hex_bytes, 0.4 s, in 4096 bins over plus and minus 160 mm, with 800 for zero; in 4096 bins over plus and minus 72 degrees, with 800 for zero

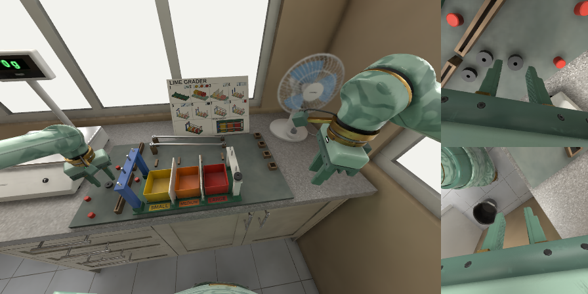R 236 299 216, 0 100 1, 28 -1 96, 31. L -440 479 315, 0 100 0, -79 1 -61, 38. Base. Camera 533, 0 69 72, 100 0 0

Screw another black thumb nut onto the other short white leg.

800800800800800800B8780C80E904800800800A75800800800
